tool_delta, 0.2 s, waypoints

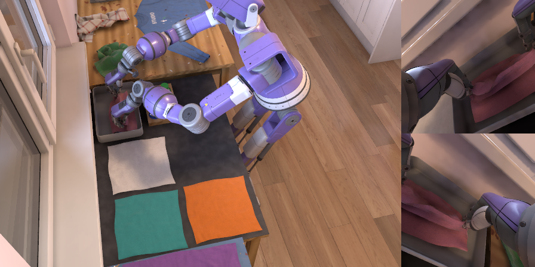R -404 1358 1333, -1 100 0, -97 -1 -22, 0, tips 16 41 125, 22 51 126, 5 51 126, -13 47 122. L -355 1355 1155, -6 100 -2, 97 6 22, 0, tips 13 -42 124, 22 -50 126, 4 -50 126, -13 -47 122. Base. Camera 1392, 0 78 63, 100 1 0

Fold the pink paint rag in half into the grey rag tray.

R500487489499500500501t506545473i495471485m500486492r500501500 L500508490499500500501t508460474i496527485m501515492r500500500
